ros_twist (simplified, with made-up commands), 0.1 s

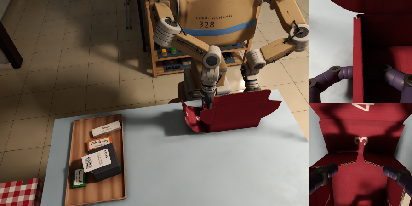R 435 -132 82, 1 0 -100, -100 1 -1, 67, tips 0 -42 140, 0 42 141. L 473 101 20, 69 0 -72, -1 -100 -1, 5, tips 0 10 126, 0 -11 127. Base. Camera 1178 -393 1054, -65 2 -76, 11 99 -7

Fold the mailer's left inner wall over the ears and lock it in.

right_twist: {linear: {x: 0.000, y: 0.000, z: 0.000}, angular: {x: 0.00, y: 0.00, z: 0.00}}
right_gripper: {position: 0.080}
right_thumb: {thumb_x: 0.000, thumb_y: 0.000, thumb_z: 0.000}
right_index: {index_x: 0.000, index_y: 0.003, index_z: 0.009}
left_twist: {linear: {x: 0.002, y: 0.003, z: -0.006}, angular: {x: 0.11, y: 0.01, z: 0.13}}
left_gripper: {position: 0.000}
left_thumb: {thumb_x: 0.000, thumb_y: 0.000, thumb_z: 0.000}
left_index: {index_x: 0.000, index_y: 0.000, index_z: 0.000}
cmd_vel: {linear: {x: 0.000, y: 0.000}, angular: {z: 0.00}}
